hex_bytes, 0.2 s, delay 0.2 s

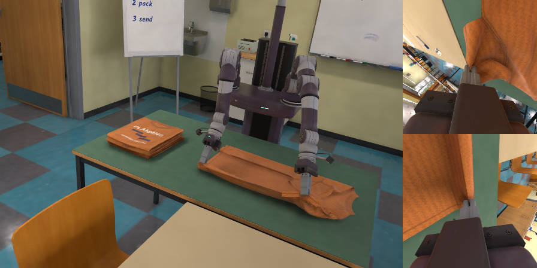R 86 766 1406, -31 75 -58, -35 -66 -67, 4. L 474 707 1118, -9 73 -68, 72 51 46, 4. Base. Camera 820, 4 41 91, 99 -10 0

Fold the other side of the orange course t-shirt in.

8098108428067F7807EE980C7D891A838909803F15800800800
